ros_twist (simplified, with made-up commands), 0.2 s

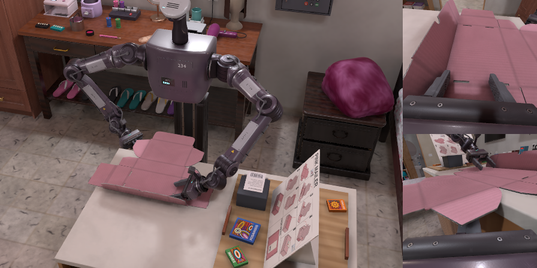R 271 -123 -24, 51 85 -10, 86 -52 1, 0. L 520 111 17, 0 -86 -51, -100 1 -1, 73. Base. Camera 1827 580 1450, -75 -20 -63, -27 96 1

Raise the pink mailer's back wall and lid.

right_twist: {linear: {x: 0.016, y: 0.114, z: 0.004}, angular: {x: 0.01, y: -0.02, z: -0.23}}
right_gripper: {position: 0.001}
left_twist: {linear: {x: 0.000, y: 0.000, z: -0.031}, angular: {x: 0.00, y: 0.00, z: 0.00}}
left_gripper: {position: 0.073}
cmd_vel: {linear: {x: 0.000, y: 0.000}, angular: {z: 0.00}}
